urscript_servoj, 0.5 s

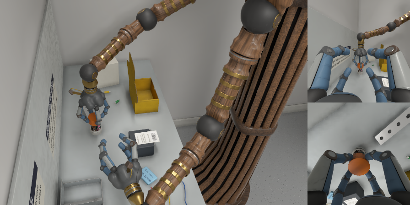R joints 3 57 -87 55 60 -74 -155, 715 89 103, 0 0 -100, -86 -51 0, 58, tips 0 -38 178, 39 0 178, 0 40 178, -39 0 178. L joints 44 15 8 66 97 -115 40, 569 417 280, 45 -87 21, -69 -19 70, 79, tips 0 50 179, 50 0 179, 0 -49 179, -50 0 179. Torso joints 581. Base. Camera 448 1104 1100, -3 -76 -65, -100 -1 5
servoj([0.0472, 0.9980, -1.5103, 0.9667, 1.0527, -1.2959, -2.7030]) # right
rq_move(180) # right
set_thumb([0.000, -0.038, 0.178]) # right
set_index([0.039, 0.000, 0.178]) # right
set_middle([0.000, 0.040, 0.178]) # right
set_ring([-0.039, 0.000, 0.178]) # right
servoj([0.7624, 0.2547, 0.1386, 1.1467, 1.6880, -2.0098, 0.7001]) # left
rq_move(151) # left
set_thumb([0.000, 0.050, 0.179]) # left
set_index([0.050, 0.000, 0.179]) # left
set_middle([0.000, -0.049, 0.179]) # left
set_ring([-0.050, 0.000, 0.179]) # left
set_torso([0.581])
set_base([0.000, 0.000, 0.0000])

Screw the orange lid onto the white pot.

servoj([0.0039, 0.9727, -1.4985, 0.8714, 1.0503, -1.2428, -2.7446]) # right
rq_move(199) # right
set_thumb([0.000, -0.013, 0.166]) # right
set_index([0.003, 0.000, 0.159]) # right
set_middle([0.000, 0.002, 0.158]) # right
set_ring([-0.002, 0.000, 0.158]) # right
set_ring([-0.051, 0.000, 0.179]) # left
set_base([0.000, 0.000, 0.0002])
